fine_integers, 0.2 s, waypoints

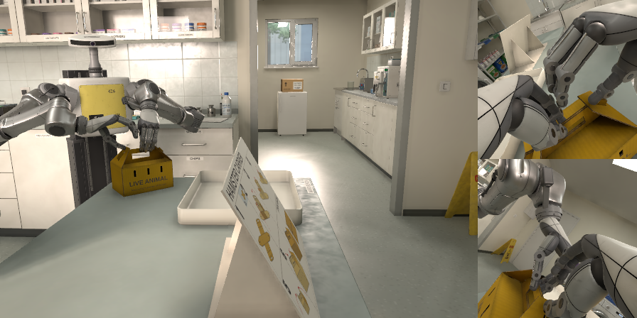R 689 -127 1006, 21 63 -74, 23 71 67, 41, tips 14 21 134, 25 79 136, 7 79 135, -11 80 131. L 695 -75 971, -2 -20 -98, -97 24 -3, 0, tips 17 -43 133, 24 -58 135, 7 -56 135, -11 -53 131. Base. Camera 1968 -654 1236, -76 61 -22, 63 78 -2
68909,-12658,100559,4486,27955,10709,4120,1377,2139,13417,2492,7874,13550,656,7883,13546,-1116,7954,13141,69470,-7504,97126,18459,-23555,2281,0,1741,-4328,13336,2365,-5817,13501,734,-5566,13453,-1099,-5261,13127,0,0,0

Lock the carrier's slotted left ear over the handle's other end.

68877,-13240,101334,4499,27937,10751,3976,1389,2302,13397,2482,7927,13535,658,7843,13510,-1114,7969,13144,69489,-7575,97105,18461,-23549,2258,0,1743,-8135,11235,2048,-3457,12303,537,-4373,12784,-1099,-4597,12810,6,3,0
